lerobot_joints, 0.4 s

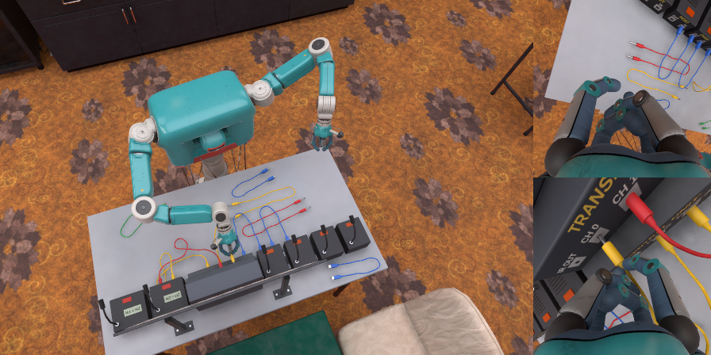R joints 74 34 -75 92 -134 78 84, 574 -114 114, 56 -7 -83, -82 10 -56, 0, tips 0 18 96, 10 0 123, 0 -16 68, -3 0 119. L joints 81 118 -72 129 -71 63 6, 360 415 293, 38 -17 -91, 82 -38 42, 0, tips 0 -18 96, 12 0 123, 0 16 67, -12 0 123. Torso joints 501. Base. Camera 1033 -185 1659, -42 21 -88, 42 91 1
{"right_j1.pos": 74.3, "right_j2.pos": 34.3, "right_j3.pos": -75.1, "right_j4.pos": 91.8, "right_j5.pos": -134.3, "right_j6.pos": 78.5, "right_j7.pos": 84.0, "right_grip.pos": 0, "right_thumb_x.pos": 0.0, "right_thumb_y.pos": 17.7, "right_thumb_z.pos": 95.7, "right_index_x.pos": 10.0, "right_index_y.pos": 0.0, "right_index_z.pos": 122.5, "right_middle_x.pos": 0.0, "right_middle_y.pos": -15.6, "right_middle_z.pos": 68.3, "right_ring_x.pos": -3.5, "right_ring_y.pos": 0.0, "right_ring_z.pos": 118.8, "left_j1.pos": 81.2, "left_j2.pos": 117.7, "left_j3.pos": -71.9, "left_j4.pos": 129.2, "left_j5.pos": -70.9, "left_j6.pos": 62.7, "left_j7.pos": 5.9, "left_grip.pos": 0, "left_thumb_x.pos": 0.0, "left_thumb_y.pos": -18.1, "left_thumb_z.pos": 95.7, "left_index_x.pos": 11.7, "left_index_y.pos": 0.0, "left_index_z.pos": 123.1, "left_middle_x.pos": 0.0, "left_middle_y.pos": 15.9, "left_middle_z.pos": 67.2, "left_ring_x.pos": -11.7, "left_ring_y.pos": 0.0, "left_ring_z.pos": 123.1, "t1.pos": 501.3, "forward.pos": 0.0, "left.pos": 0.0, "turn_left.pos": 0.0}

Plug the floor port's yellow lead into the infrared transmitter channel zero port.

{"right_j1.pos": 74.8, "right_j2.pos": 32.9, "right_j3.pos": -74.7, "right_j4.pos": 86.0, "right_j5.pos": -133.5, "right_j6.pos": 75.8, "right_j7.pos": 80.5, "right_grip.pos": 0, "right_thumb_x.pos": 0.0, "right_thumb_y.pos": 23.4, "right_thumb_z.pos": 85.4, "right_index_x.pos": -2.6, "right_index_y.pos": 0.0, "right_index_z.pos": 115.4, "right_middle_x.pos": 0.0, "right_middle_y.pos": -15.9, "right_middle_z.pos": 75.4, "right_ring_x.pos": 9.0, "right_ring_y.pos": 0.0, "right_ring_z.pos": 110.3, "left_j1.pos": 81.2, "left_j2.pos": 117.2, "left_j3.pos": -71.9, "left_j4.pos": 128.9, "left_j5.pos": -71.0, "left_j6.pos": 62.7, "left_j7.pos": 6.0, "left_grip.pos": 0, "left_thumb_x.pos": 0.0, "left_thumb_y.pos": -23.8, "left_thumb_z.pos": 84.5, "left_index_x.pos": 11.5, "left_index_y.pos": 0.0, "left_index_z.pos": 123.2, "left_middle_x.pos": 0.0, "left_middle_y.pos": 15.8, "left_middle_z.pos": 75.0, "left_ring_x.pos": -11.5, "left_ring_y.pos": 0.0, "left_ring_z.pos": 123.1, "t1.pos": 501.3, "forward.pos": -0.1, "left.pos": 0.0, "turn_left.pos": 0.0}
